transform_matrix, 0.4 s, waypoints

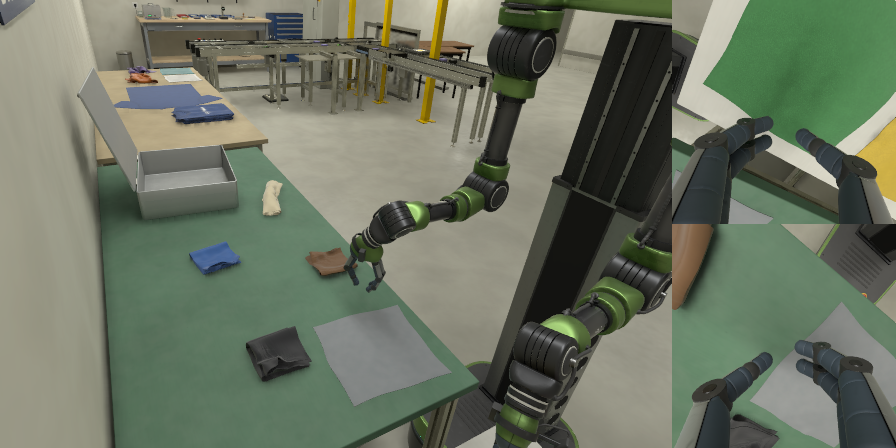R 473 -234 85, 0 0 -100, -62 78 0, 24, tips 0 -21 146, 12 20 147, -12 20 147. L 523 309 90, -1 0 -100, 89 45 0, 24, tips 0 21 145, 12 -20 146, -12 -20 147. Base. Camera 1002 522 817, -43 -75 -51, -88 47 4
right matrix: -0.781 -0.624 -0.003 0.473 -0.624 0.781 -0.001 -0.234 0.003 0.001 -1.000 0.085; gripper: 0.024; thumb: 0.000 -0.021 0.146; index: 0.012 0.020 0.147; middle: -0.012 0.020 0.147
left matrix: -0.454 0.891 -0.005 0.523 0.891 0.454 0.002 0.309 0.004 -0.004 -1.000 0.090; gripper: 0.024; thumb: 0.000 0.021 0.145; index: 0.012 -0.020 0.146; middle: -0.012 -0.020 0.147
base: 0.000 0.000 0.000

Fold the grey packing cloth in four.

right matrix: -0.486 -0.874 -0.016 0.547 -0.874 0.486 0.012 -0.203 -0.003 0.020 -1.000 0.073
left matrix: -0.215 0.976 -0.023 0.580 0.977 0.215 -0.008 0.162 -0.003 -0.025 -1.000 0.076
